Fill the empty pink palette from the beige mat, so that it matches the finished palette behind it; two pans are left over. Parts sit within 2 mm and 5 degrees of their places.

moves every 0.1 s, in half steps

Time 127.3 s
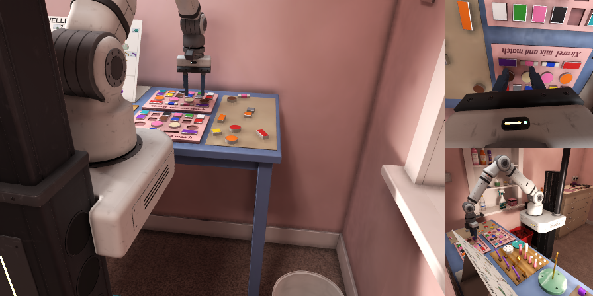C528 R481605536500600500400500500043e462481473

R596500551500490500500
R595502550500490500500
R595506547500490500500
R589510545501492499500
R571512537501492499500
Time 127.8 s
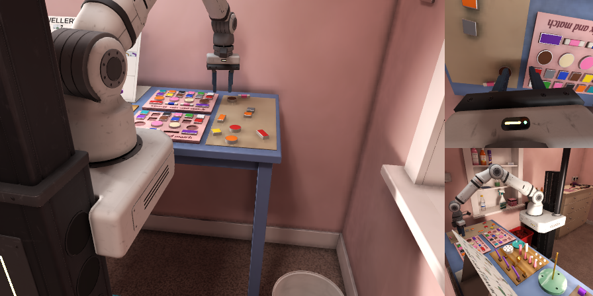C528 R505606548500600499400500492043e475494478

R551512527501492499500
R529512515
R515508508
hold
hold
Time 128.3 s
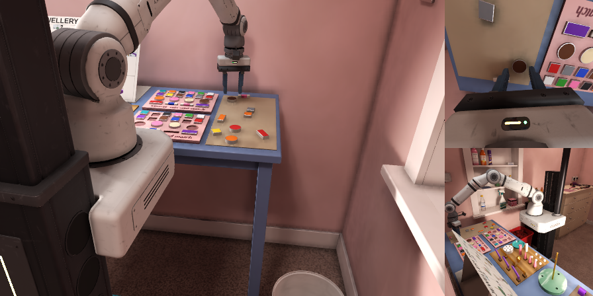C528 R513608552500600500401500488043e478501481

hold
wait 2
R499508499
R499516499
R499522499
R497522500
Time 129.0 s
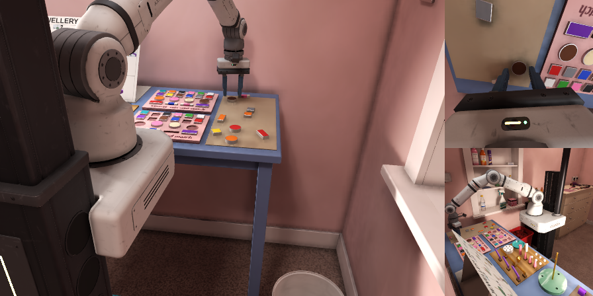C528 R512611552500600500401500488043e479502481

R499520499
R500516500
R500510500
R500504500
hold
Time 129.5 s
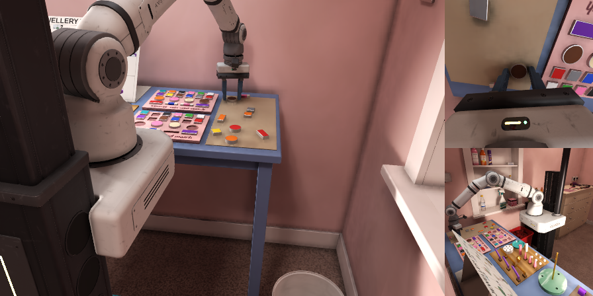C528 R512614552500600500401500488043e479504482

R500500500500500500487
hold
hold
hold
hold
R500498500501500501494
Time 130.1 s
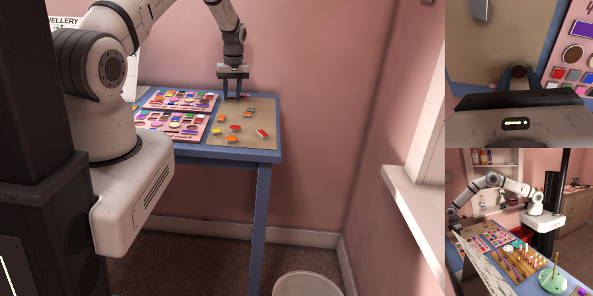C528 R512614552500600500401500488035e479504482

hold
R501498499500500500500
hold
hold
R500490500
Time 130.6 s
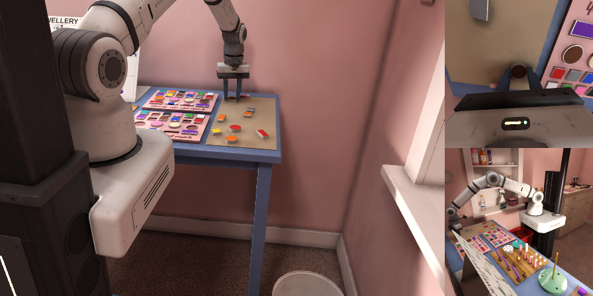C528 R512614552500600500401500488035e479504482

R499480499
R495466490
R487460478
R476460455
R464470430
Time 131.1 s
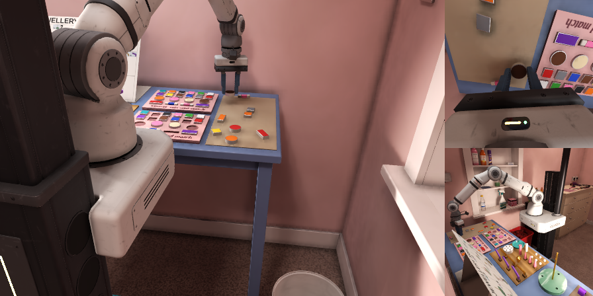C528 R509606546500600500401500488035e477496478

R455484412
R452492406
R451498402
R451498402
R451500402
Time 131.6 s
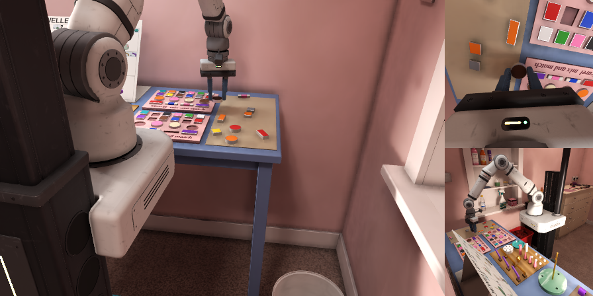C528 R497605522500600500401500488035e472478467

R449500404
R449500404
R451498405
R452500406
R455500412
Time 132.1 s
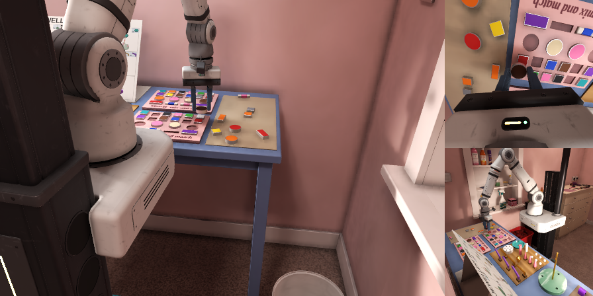C528 R485605499500600500401500488035e466467457

R463504427
R473508443
R482514463
R489514479
R495510490
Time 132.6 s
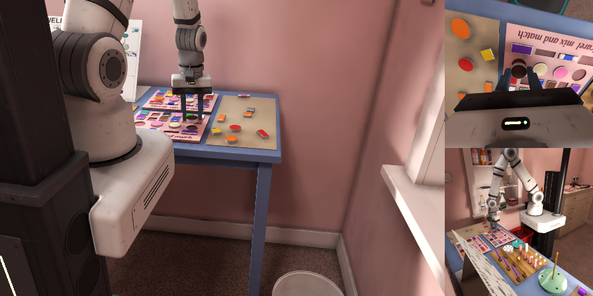C528 R480608488500600500401500488035e464464453

R499508499
hold
hold
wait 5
R501504499
R503510500
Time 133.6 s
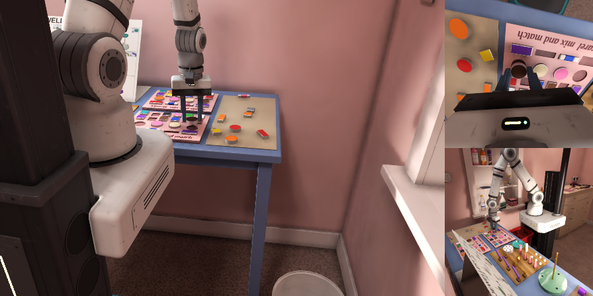C528 R480609488500600500401500488035e465465454

R501516501
R501518501
R500514500
R500510500
R500506500
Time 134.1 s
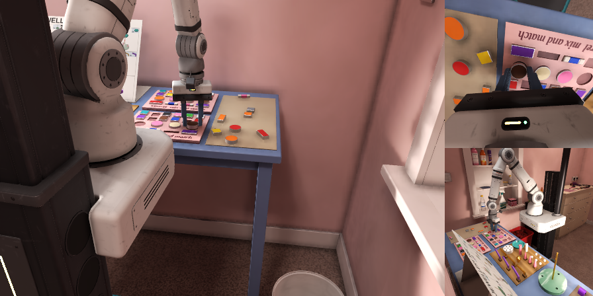C528 R480612488500600500401500488035e466467457

R500506500
R500506500
R500508500500500500510
R500506500500500500504
hold
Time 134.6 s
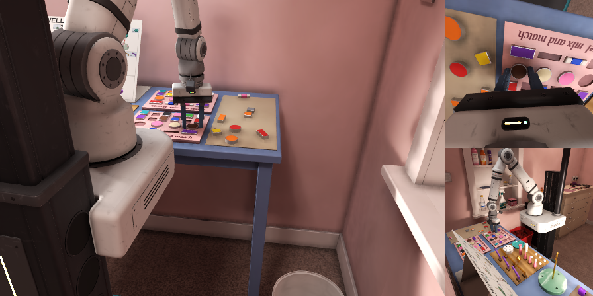C528 R480614488500600500401500488042e467468458

hold
hold
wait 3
R500490500
R501480499
R511468497500498500500
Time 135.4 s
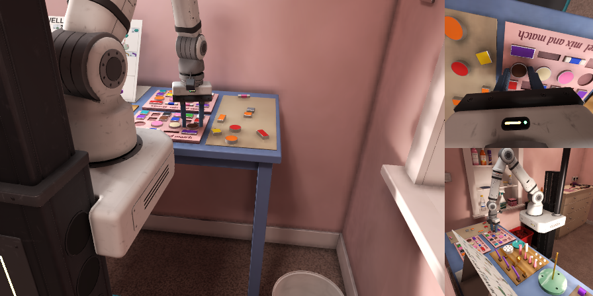C528 R480612488500600500401500488039e466467457

R527462494500496500500
R556464491500492500500
R583472486500490500488
R604484480500488500500
R612494480500488500500
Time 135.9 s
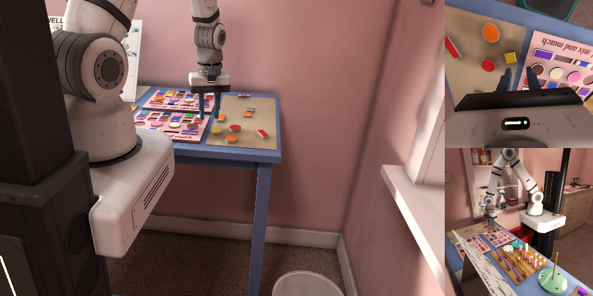C528 R496605485500600500402500481027e472464449

R616500478500488500500
R616504478500490500500
R614506478500488500500
R604510480499488499500
R586512485500490497500
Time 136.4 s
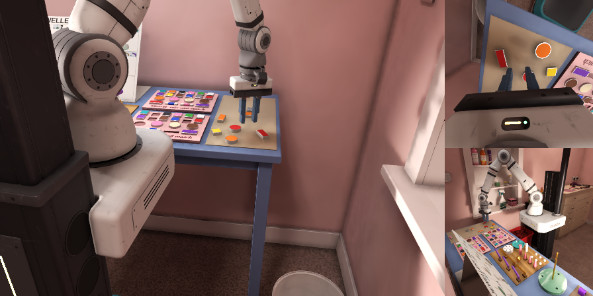C528 R524606480499600500404499471027e488469445

R562514488500492497500
R535512494500494500500
R515508498500496500500
R506504500
hold
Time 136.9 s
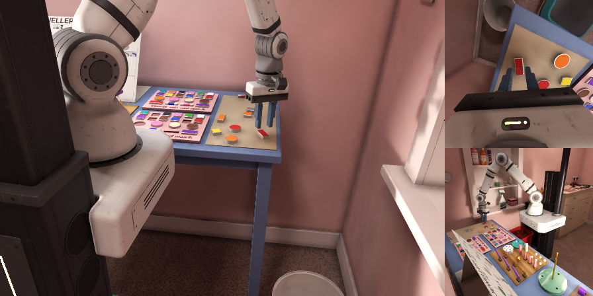C528 R533608478500600500406500467027e493473445

hold
hold
hold
R499506499
R500514500
R500522500
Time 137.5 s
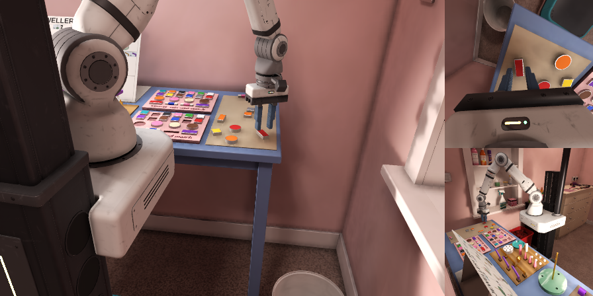C528 R533610478500600500406500467027e494473445

R500522500
R500520500
R500516500
R500510500
R500504500
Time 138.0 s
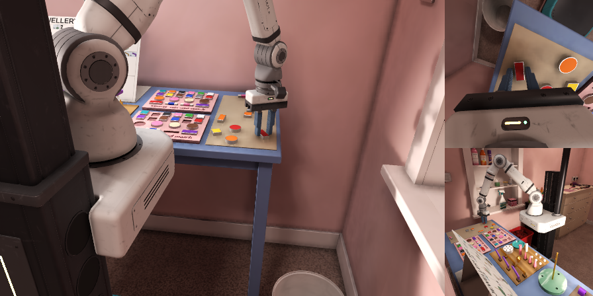C528 R533614478500600500406500467027e496476447

hold
R500500500500500500487
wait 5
R500500500500500500494
hold
hold
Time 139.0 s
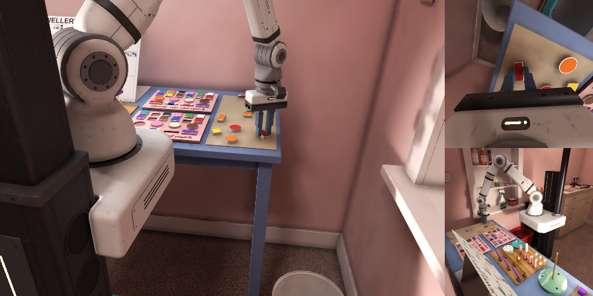C528 R533614478500600500406500467019e496476447

R500490500
R497480500
R489466501500496500500
R475460501500490500500
R448462501500480500500
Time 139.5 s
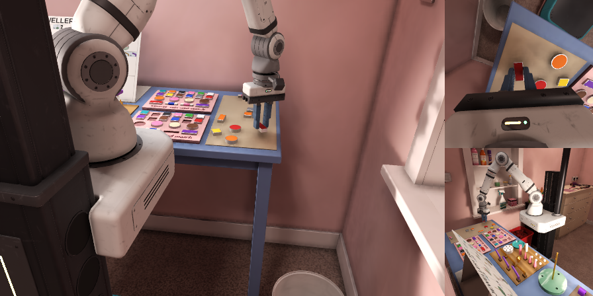C528 R530608479500600500407500463019e492472445

R421470504500474500500
R401484505500470500500
R394494507500468500500
R390500506500468500500
R390500506499468501500
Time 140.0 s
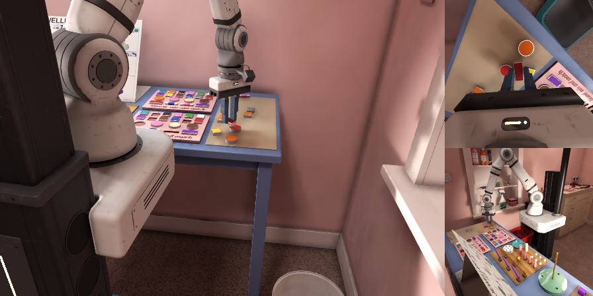C528 R504605480501600500420501440019e479465446

R390498506500468503500
R391498505500470503500
R391500505501470501500
R390500506500470500500
R391500507500468500500
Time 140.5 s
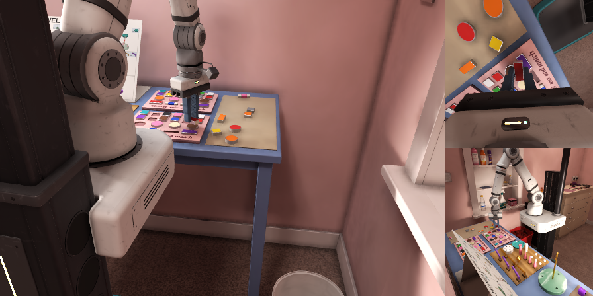C528 R477605481501600500439500421019e464461449

R390500506499468501500
R390500506500468503500
R391498507500470503500
R394500507501470501500
R401502505500470500500
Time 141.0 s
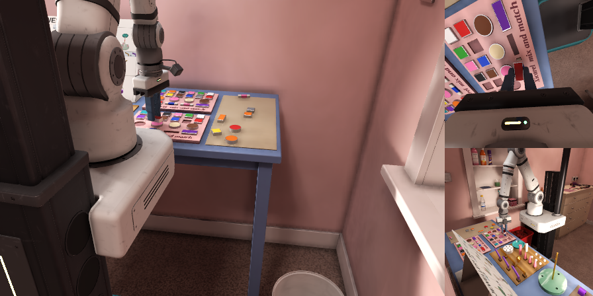C528 R450605483501600500462500407019e448459451

R417506506500468500500
R437508505500470503500
R459512504500472503500
R477514501500478500500
R490512502500486500500
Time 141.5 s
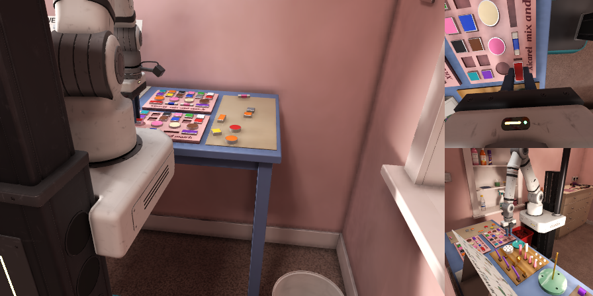C528 R438608483501600500485500401019e439461454

R497508500
hold
hold
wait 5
R499506501
R499510501
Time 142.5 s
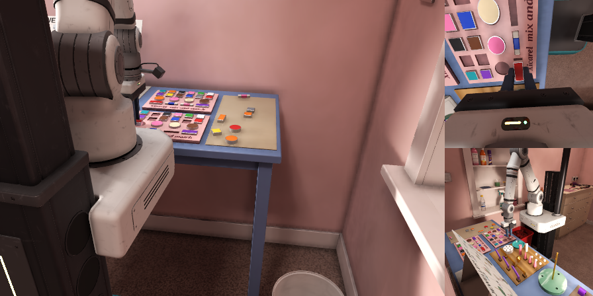C528 R438609483500600500486500401019e438461455

R499516501
R500516500
R499514499
R500510500
R500508500
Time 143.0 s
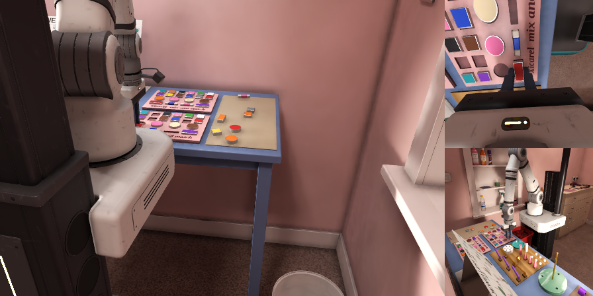C528 R437612484500600500486500401019e438464459

R501506499
R500506500
R500508500500500500510
R500506500500500500504
hold
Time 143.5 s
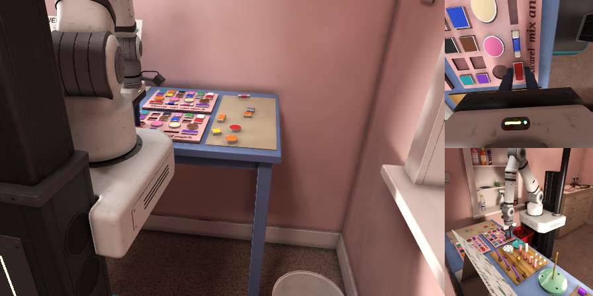C528 R437614484500600500486500401028e438465460

hold
hold
hold
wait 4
R500490500
R503480500
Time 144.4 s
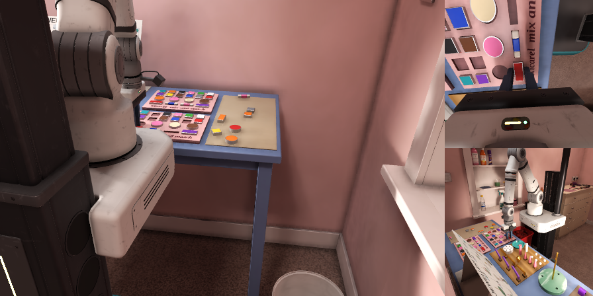C528 R437614484500600500486500401023e438465460

R511468499500496500500
R525462499500492500500
R552464499500488500500
R579472496500484500510
R599484495500482500500
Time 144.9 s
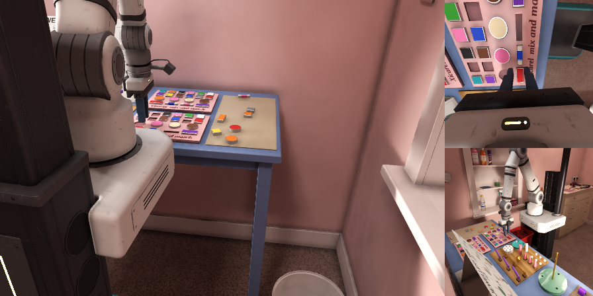C528 R447606483500600500493500400023e444459452

R607494497500482500500
R610500497500482500500
R613502497500482500500
R613500494500482500500
R612502495501482499500
